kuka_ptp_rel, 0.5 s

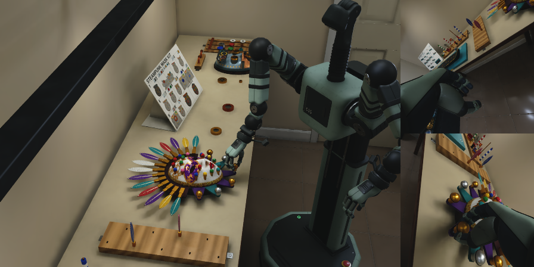R joints 135 -6 25 126 23 27 16, 452 -85 77, 1 0 -100, 100 9 1, 18, tips 13 23 105, 21 53 106, 5 54 105, -8 36 48. L joints 158 10 -70 123 -57 -17 -49, 353 439 240, 0 1 -100, -98 18 0, 27, tips 13 -20 104, 18 -58 105, 3 -59 105, -10 -59 102. Torso joints 773. Base. Camera 1236 1048 1249, -39 -71 -59, -87 49 -1

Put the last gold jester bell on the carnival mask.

R: PTP_REL {A1 -1.34, A2 0.22, A3 -0.81, A4 -0.80, A5 -0.52, A6 0.67, A7 -0.90}
R: GRIP(3.9)
L: PTP_REL {A1 -0.04, A2 0.00, A3 0.05, A4 -0.05, A5 0.01, A6 0.02, A7 0.06}
L: GRIP(26.3)
